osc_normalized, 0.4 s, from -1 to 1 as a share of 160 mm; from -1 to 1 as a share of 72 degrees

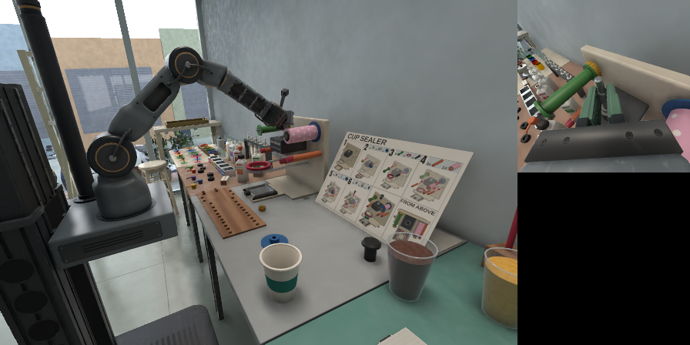R 715 163 320, 70 67 -25, 69 -72 0, 13. Base. Camera 151 -766 452, 39 87 -32, 90 -43 -7

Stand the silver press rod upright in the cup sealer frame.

[0.000, 0.000, 0.000, 0.000, 0.000, 0.000, 0.40, 0.000, 0.000, 0.000]
